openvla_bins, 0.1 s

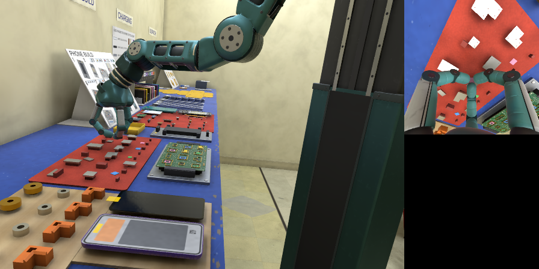R -245 10 777, -9 96 26, 99 7 8, 10, tips 0 -13 136, 11 7 137, -12 7 136. Base. Camera 262, 9 -96 -25

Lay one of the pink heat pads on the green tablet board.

142 131 118 129 109 122 12 128 128 128 128 128 128 128 128 128 128 128 128
